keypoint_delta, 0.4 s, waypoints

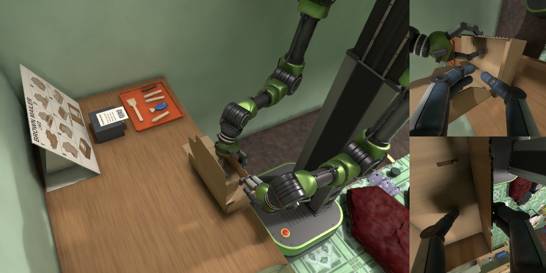R 163 981 691, 36 93 -11, 85 -28 44, 46, tips 0 -44 151, 12 19 146, -12 21 146. L 181 898 557, -42 58 70, 28 82 -50, 11, tips 0 14 145, 12 -13 147, -12 -16 148. Base. Camera 1019, 4 76 65, 100 -5 0

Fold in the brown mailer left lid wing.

R499514499507502505513493508t500494500i500499500m500498499 L506501499500497502503504498t500500500i500500500m500503499 B500500500
